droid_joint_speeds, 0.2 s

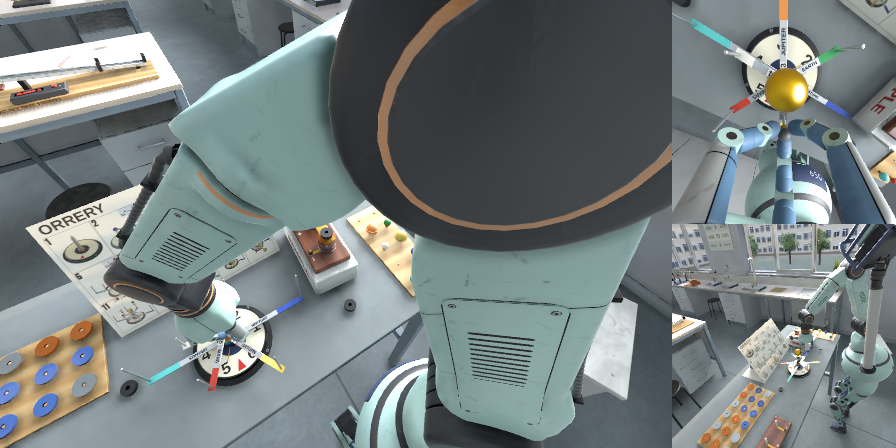R joints -41 9 124 -10 43 138, 288 236 1016, 3 -3 -100, -1 -100 3, 11, tips 0 -13 146, 13 7 147, -12 7 147. Torso joints 294. Base. Camera 34 168 1541, 52 -34 -78, -55 -84 0

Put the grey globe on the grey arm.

[0.00, 0.01, 0.01, 0.00, -0.02, 0.00, 1.00, 0.000, 0.000, 0.000, 0.000, 0.000, 0.000, 0.000, 0.000, 0.000, 0.000, 0.000, 0.000, 0.00]
